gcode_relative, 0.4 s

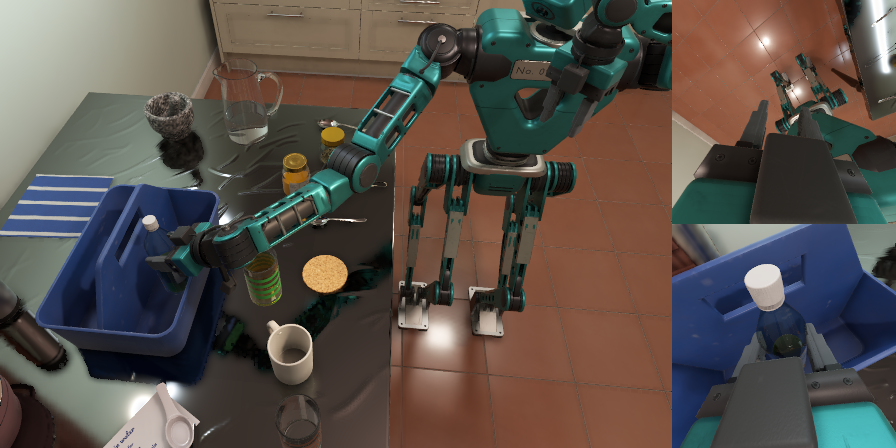R 449 -739 125, -27 -83 -50, -95 31 0, 57. L 283 -26 370, 0 -1 -100, -69 -73 0, 44. Camera 977 -349 874, -64 -6 -76, -10 100 0

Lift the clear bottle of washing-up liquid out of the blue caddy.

T1 G91 G1 X-0.1 Y0.1 Z12.7 A0.0 B0.0 C0.0 S49.4
